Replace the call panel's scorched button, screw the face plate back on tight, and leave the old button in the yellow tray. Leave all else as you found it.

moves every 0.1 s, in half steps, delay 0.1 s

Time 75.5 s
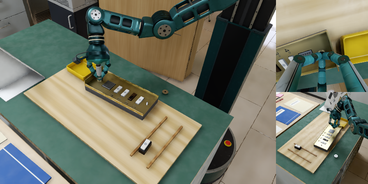C544 R466668444500600501502499600006t500488653i509505653m490506653e532625467

R504482498500624500500t500500499i500500499m500500499
R504514498499626502500t500502499
R499536497499590502500
R498538499500498500500
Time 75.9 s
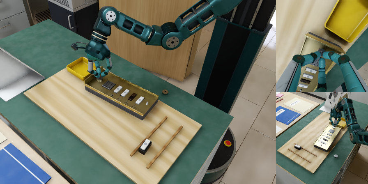C544 R467667444501600500577500564006t500488653i510506652m490506652e541635464

R500526500503416499500
R503526502501378498500m500500501
R503526502502372497500t500497501i501501501
R502526504502370497500t500496502i502501502
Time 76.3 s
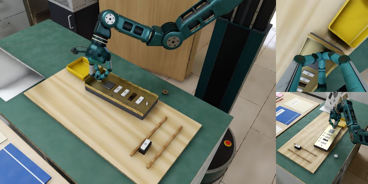C544 R466669444498600500534500594003t500491651i509505651m491505651e534627467

R502518501501404496500m498501502
R502500501499492494500
R503484502501572496500t500495502i503502502
R503476502500614500500t500496502m497502502
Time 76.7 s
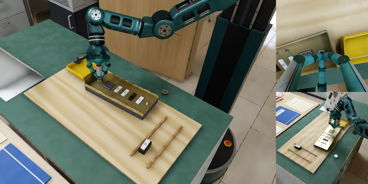C544 R466668444500600501498499600005t500489652i509505653m491505653e532624467

R504478498499624502500t500500501i501500500m499500500
R504508498497626501500t500502499i499500499
R502532497498602499500m501499499
R501540498500516500500
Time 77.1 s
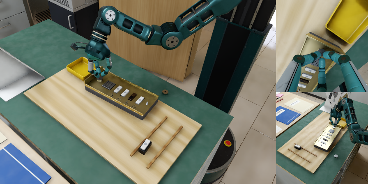C544 R467667444500600500575500567007t500488653i510506653m490506653e541634464

R498528499502428501500
R502526501501382498500t500499501
R501526503502372497500i501501501
R501526503502370497500m498501502
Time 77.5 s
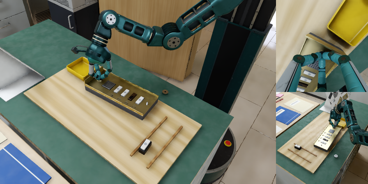C544 R466669444499600500538500592003t500490651i509505651m491505651e535628467

R502522501501390496500t500498502i502501502
R503504502499474494500t500497502
R502486504499560497500m497502502
R503476502500608500500t500496502i503502502m497502502
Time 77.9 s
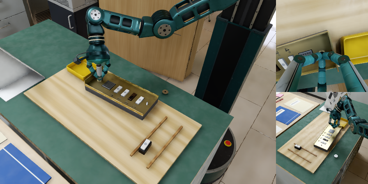C544 R466668444500600501495499600004t500490652i509505652m491505652e531624467

R504476498500622500500t500499500i501500500m499500500
R507502497498626499500t500501500
R502530497497616501500i499499499m501499499
R499540497500536500500
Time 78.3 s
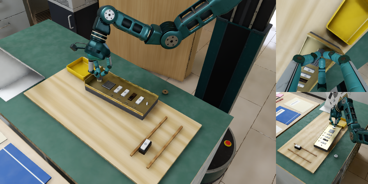C544 R467666444501600500572499569007t500488653i510506653m490506653e541634464

R498532499502442501500
R503528502501386498500t500498500
R503526502502372497500t500497501
R503526502502370494500i502501501
